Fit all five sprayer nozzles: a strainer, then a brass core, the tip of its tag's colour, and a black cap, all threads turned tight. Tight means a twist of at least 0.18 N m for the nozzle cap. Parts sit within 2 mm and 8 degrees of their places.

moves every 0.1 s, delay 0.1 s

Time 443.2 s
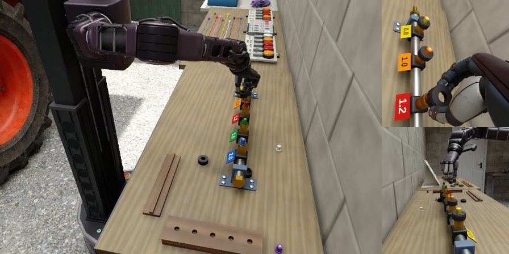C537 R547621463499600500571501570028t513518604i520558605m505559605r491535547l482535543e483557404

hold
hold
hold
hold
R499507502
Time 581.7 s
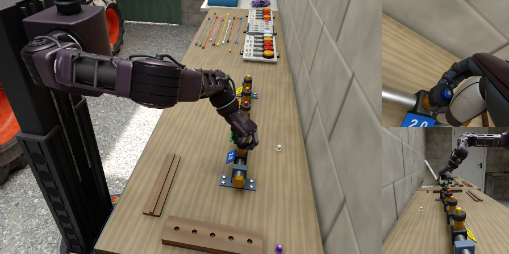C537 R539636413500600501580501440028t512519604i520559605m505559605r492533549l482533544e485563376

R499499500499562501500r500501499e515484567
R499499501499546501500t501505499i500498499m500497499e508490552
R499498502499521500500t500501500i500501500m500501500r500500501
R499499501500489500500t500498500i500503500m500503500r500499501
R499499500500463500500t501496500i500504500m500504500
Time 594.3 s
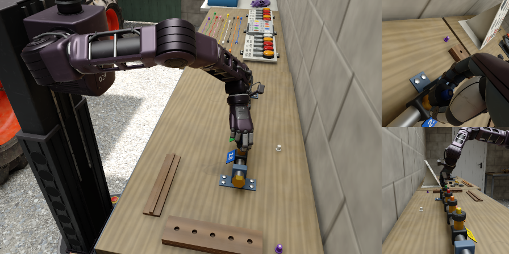C537 R539636413500600499511499401029t512518605i520560605m505560605r492534548l482534543e491556401

Rt500496500i500505500m500505500
Rt500497500m500503500
Rr500500502l501500501
R499499501500497500500m500501500l501500503
R500499500500480500500r500501504e496487493
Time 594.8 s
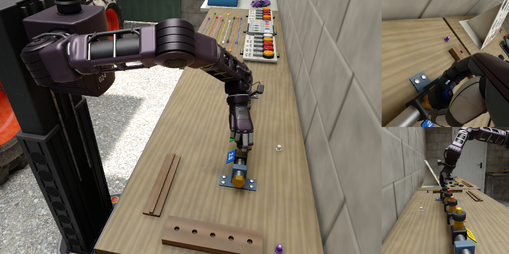C537 R539636413500600500512500401038t512514605i520564605m505564605r492534549l482533545e491556401

R500499500500459500500r500500503e493483478
R498500500500445500500l500500501e489493455
R498500502501441500500r500500502l500500501e486507441
R499500501501441500500l500500501e481519434
R500498501501442500500r500500502l500500501e478518441
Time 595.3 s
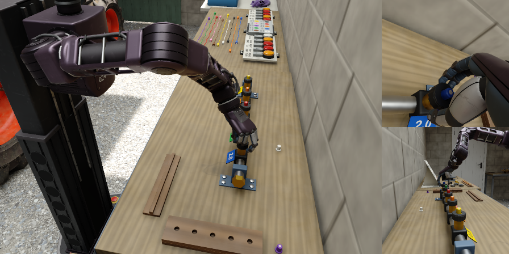C537 R539636413499600500578500437039t512514605i520565605m505565605r492534553l482533548e487554386

R499499500500442500500l500500501e476517449
R499499501500442499500m501500500l500500501
R500500501501451499500l500500501
R500500500501462500500l500500501
R500500501500468500500
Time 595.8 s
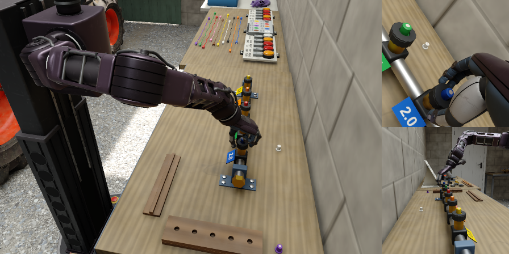C537 R539636413500600500597500525039t512514605i520565605m506565605r492534555l482533549e477559365

R500499501500471500500
R501499501500473500500
R501498500500476499500e496521488
R499499501500476500500
R498500499500476500500e492543482
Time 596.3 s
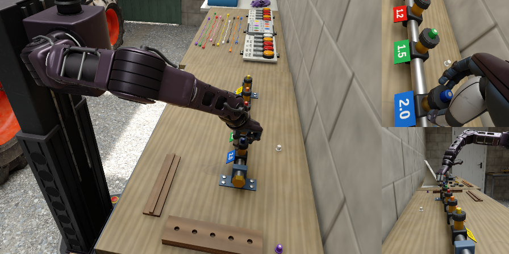C537 R539636413500600499576500565039t512514605i520565605m506565605r492534555l482533549e477557364

R499500501500477500500t500505500i499495500m500495500
R499500501500484500500
R499499502500491499500t500505500i500495500m500495500
R499499501500496499500t500505500i500495500m500495500
R499499501500500500500t500499500i500499500m500495500
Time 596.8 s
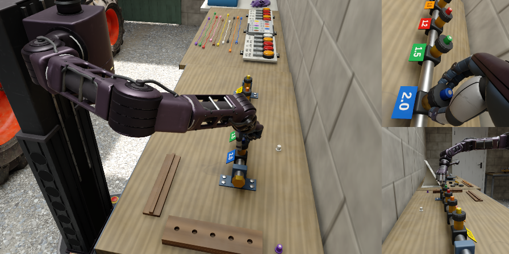C537 R539636413500600500555500584030t512517605i520560605m506560605r492534555l482533549e475571360

R499500501500510500500t500502500i500498500m500499500
R499500501499521500500t501507499i499496499m499498499
R499500501499527500500t501513497i499494498m499496498r500500497l500500498e503467507
R499500501500528500500t502513497m499494498l501500498e505467511
R498500501500529500500t502513497i499492499m500493498e502482506
